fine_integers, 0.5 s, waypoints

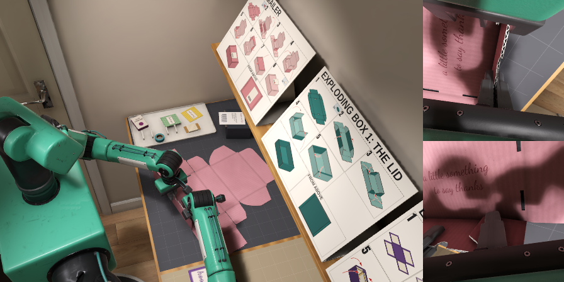R 455 83 33, -4 33 -94, 10 -94 -33, 0. L 426 181 50, 1 0 -100, -99 -11 -1, 2. Base. Camera 141 -590 1335, 32 56 -76, 89 -46 4
45520,8273,3295,-27980,-1432,260,0,42590,18114,5026,-23385,20853,-65,238,0,0,0

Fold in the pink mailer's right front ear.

49045,3365,3335,-28322,-974,489,0,42532,18139,4247,-23528,20755,105,0,-3,4,2
